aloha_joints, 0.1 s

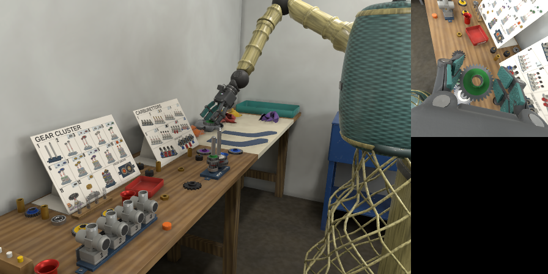R joints 125 34 26 121 4 13 -71, 722 -110 260, 48 50 -72, 72 -69 0, 72. Torso joints 832. Base. Camera 393 1340 601, 23 -93 -28, -97 -24 2
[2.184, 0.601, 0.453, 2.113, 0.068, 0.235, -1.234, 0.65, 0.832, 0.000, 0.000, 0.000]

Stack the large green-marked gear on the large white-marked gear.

[2.193, 0.636, 0.433, 2.110, 0.045, 0.201, -1.253, 0.56, 0.833, 0.000, 0.000, -0.001]
